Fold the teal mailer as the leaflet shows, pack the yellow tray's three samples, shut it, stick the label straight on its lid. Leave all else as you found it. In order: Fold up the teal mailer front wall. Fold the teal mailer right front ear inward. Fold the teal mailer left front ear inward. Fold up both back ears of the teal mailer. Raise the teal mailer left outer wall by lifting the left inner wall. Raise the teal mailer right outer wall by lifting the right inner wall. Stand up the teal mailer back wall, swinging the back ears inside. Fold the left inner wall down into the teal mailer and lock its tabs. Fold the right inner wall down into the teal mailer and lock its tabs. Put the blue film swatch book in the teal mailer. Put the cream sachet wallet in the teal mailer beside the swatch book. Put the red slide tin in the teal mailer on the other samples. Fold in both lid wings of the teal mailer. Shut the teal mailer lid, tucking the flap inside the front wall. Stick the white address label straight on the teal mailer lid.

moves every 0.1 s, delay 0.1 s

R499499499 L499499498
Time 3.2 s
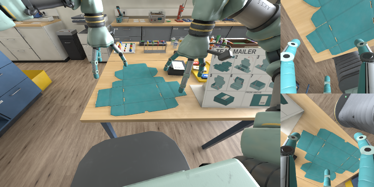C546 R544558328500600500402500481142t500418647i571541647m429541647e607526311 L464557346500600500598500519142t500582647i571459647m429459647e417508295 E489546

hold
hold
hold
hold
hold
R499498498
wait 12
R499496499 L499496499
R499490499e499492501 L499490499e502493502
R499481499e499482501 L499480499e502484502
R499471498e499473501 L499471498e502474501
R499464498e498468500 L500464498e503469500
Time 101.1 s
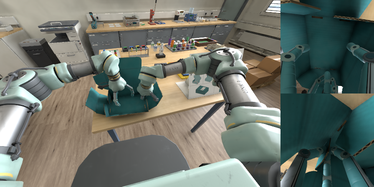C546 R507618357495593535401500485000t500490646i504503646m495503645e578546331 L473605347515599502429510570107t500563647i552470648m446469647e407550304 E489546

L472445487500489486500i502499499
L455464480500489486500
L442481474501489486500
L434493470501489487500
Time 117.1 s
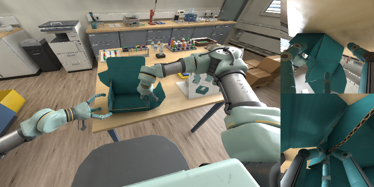C546 R508618358495594535401501485000t500490645i502504645m493501645e578545331 L448613331563545563431569520113t500565647i556468647m444468647e364586242 E489546

L504497502502504503500t500497500i498501500m502502500
R501503498 L506495504504507505500t500493500i495503500m504503500
R501502499 L509494506506510507500t500495500i497502500m502501500
R501501499 L509494507506510507500t500497500i496503500m504502500e502491518
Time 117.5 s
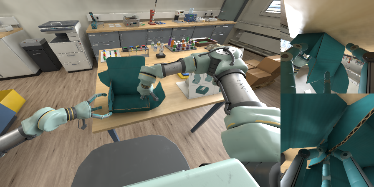C546 R508618358495594535401501485000t500490645i502504645m493501645e578544331 L450613332565546561429566526105t500559647i552470647m447470647e364585245 E489546

L508495506506508506500i496502500m504502500
L506495505505506505500t500499500i496502500
L506496504504505504500t500498500i500499500m504502500
L506496504504504503500t500497500i501499500m504501500
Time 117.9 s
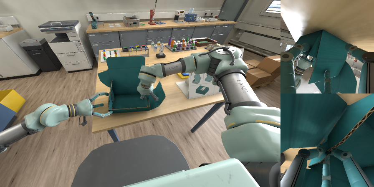C546 R508618358496594534401501485000t500490645i502504645m493501645e578544331 L451611334567546558428560535099t500558647i551471646m450473647e364583248 E489546

L506496504503504503500t500497500m505501500
L506497503502505504500t500493500m505501500
L506497503501505504500t500497500m505501500
L507497503501505505500t500495500m505501500
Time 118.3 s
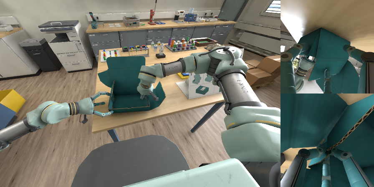C546 R508618358496594534401501486000t500490645i502504645m493501645e578544331 L453611335568547556428556541093t500552647i553470646m455476647e365582251 E489546

L507496503499505506500t500494500m505501500
L507496503497505507500t500502500i495502501
L508496503494505510500t500497499i485508500m512505498
L508496502492505511500t500488498i475514498m521511495
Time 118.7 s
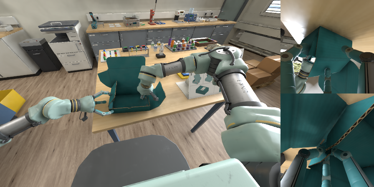C546 R508618358496594534401501486000t500490645i502504645m493501645e578544331 L454610336568553551427552544086t500550647i549472647m460478646e366580255 E489546

L506496501492504509500t500481497i470517495m527514492
L503498500495502506500t500489499i481510497m518508496
Lt500505502i502498501m489491504
L501500500t500509502i507494502m482487506
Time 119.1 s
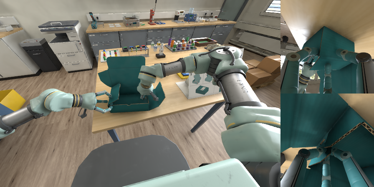C546 R508618358496594534401501486000t500490645i502504645m493501645e578544331 L455610336565561545424549543050t500536645i532483646m476488642e367577260 E489546

Li508494501m480486505
Li503498500m487490502
hold
Li499501500
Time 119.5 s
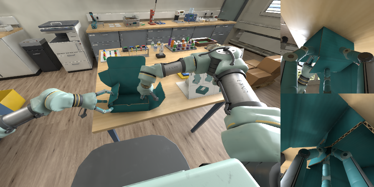C546 R508618358496594534401501486000t500490645i502505645m493501645e578544331 L455610337565561545424549543076t500543646i538478647m456474648e367577261 E489546

Lm500499500
Lm503501500
Lm504502499
Lm506503499
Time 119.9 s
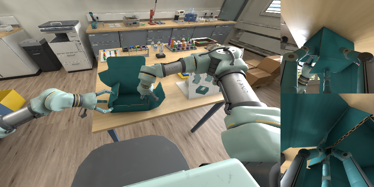C546 R508618358496594534401501486000t500490645i502505645m493501645e578544331 L456610337565561545424549543075t500543646i538478647m457475647e367577261 E489546

Rt500520488i476483478m528487478 Lt500498500m501500499
R500501499t500522487i475482476m529486476 L502500502497501502500m507504500
R500500500m530486476 L504500504495502504500t500496500i494503499m506504500
Rt500522486 L508500505492504508500t500495499i492505498m508505499
L512501504492505512500t500494499i490505498m507505499
L514502503492505516500t500495499i491504499m507504499
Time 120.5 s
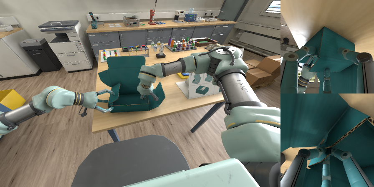C546 R508618358496594534401501486000t500490645i502505645m493501645e578544331 L457610338563566540423548542066t500538646i534481646m461477646e370575266 E489546

L513504502493504519500t500495499i492503499m507504499
L511505501495503521500t500496500i493503500m507502500
L508506500497501522500t500503501i502498501m503500501e521473535
L507508499499500523500t500500501i499500501e523474534
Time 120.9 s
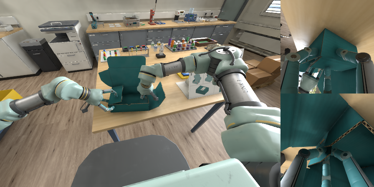C546 R508618358496594534401501486000t500490645i501505645m493501645e578544331 L459611338550580533417535542057t500535646i531483645m465481646e375568277 E489546

L506511498500499523500t500496499i494504499m505502499
L505512497501499523500i493504499m506502499
L504514496501499522500t500495499
Rm530486475 L503512497501500517500i496504499m507501499
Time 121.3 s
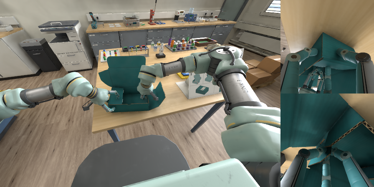C546 R508618358496594534401501486000t500490645i501505645m493501645e578544331 L460614337529590533410514542056t500535646i529482646m466483646e382560286 E489546

Lm506500499
L501505499500500505500
L501504499i499504500
hold
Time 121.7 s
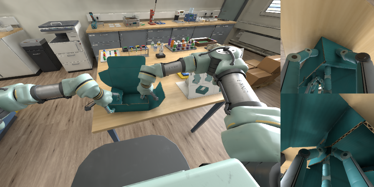C546 R507618358496594534401501486000t500490645i501505645m493501645e578544331 L460616337519592534409503541054t500535646i528482645m468483645e385558289 E489546

hold
Li498504500
Lm503501500
L500505499500501504500
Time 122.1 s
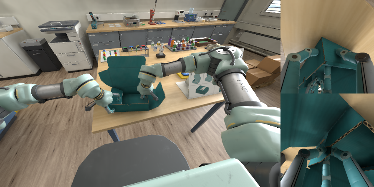C546 R508618358496594534401501486000t500490645i501505645m493501645e578544331 L460616337518592534409503541053t500534646i529483645m468483645e385558289 E489546

L500509498499501510500
L499512498499501513500
L499512497498501513500
L498510496498501511500
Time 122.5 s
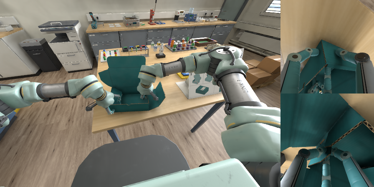C546 R507618358496594534401501486000t500490645i501505645m493501645e578544331 L459619336509594533409493542051t500533646i528485645m468483645e389556293 E489546

L497509494497501509500
L496509494497500507500t500496499i496503499m506502499
L495509494497500506500i495502499
L496507494t500496500i495502499m506502499
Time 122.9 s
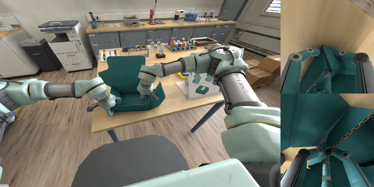C546 R507618358496594534401500486000t500490645i502505645m493501645e578544330 L458622335501595530411487543046t500530645i525486645m470484645e392555295 E489546

L496506494498500503500t500496500i495502499m506503499
L496504494498500501500m506503499
L496504494t500497500i496502500m507503499
L495503494t500497500
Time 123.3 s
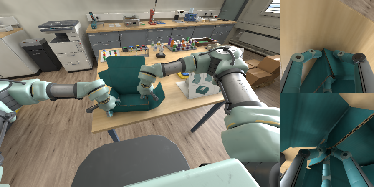C546 R507618358495594534401500485000t500490645i502505645m493501645e578544330 L457624333498596528411486543037t500526645i520488644m473486645e392555295 E489546

L496503495t500497500i497502500m506503499
L496502496t500496499i496502499m507503499
L498501497t500495499i495503498m508504498
Lt500495499i494503498m509504498
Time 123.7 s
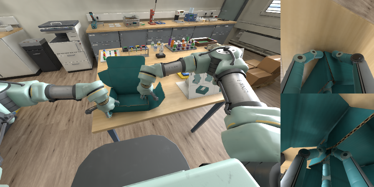C546 R507618358495594534401500485000t500490645i502505645m493501645e578544330 L456625332499596528411486543028t500521644i517490644m477488645e391556294 E489546

Lt500495499i494504498m509505497
Lt500495499i493504498m510505497
Lt500493498i492505497m509505497
Lt500492497i491506496m509505497
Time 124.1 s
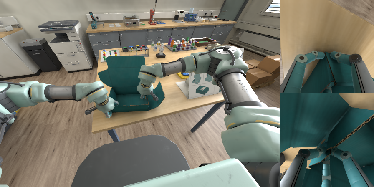C546 R507618358495594534401500485000t500490645i502505645m493501645e578544330 L456625332498596528411486543019t500518644i514492643m483491644e391556294 E489546

Lt500491497i489507495m509505497
Lt500490496i488508494m510506496
Lt500489495i488508493m511506494
Lt500488494i487509492m511507494
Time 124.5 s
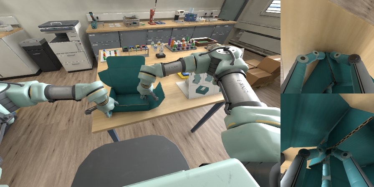C546 R507618358495594534401500485000t500490645i502505645m493501645e578544330 L456625332498596528411486543017t500517645i512493644m484491644e391556294 E489546

Lt500488494m512507493
Lt500487494i486510491
Lt500487493i485511490m512507493
Lt500486492i485512489m512507493
